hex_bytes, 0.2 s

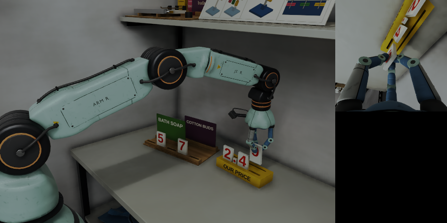R 310 463 915, 5 100 6, 78 -8 63, 3, tips 0 -14 146, 6 5 145, -5 5 146. Base. Camera 1451, 0 34 94, 100 0 0

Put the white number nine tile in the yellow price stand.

7F87E99427EF815800F91800800800800800800800800800800800800
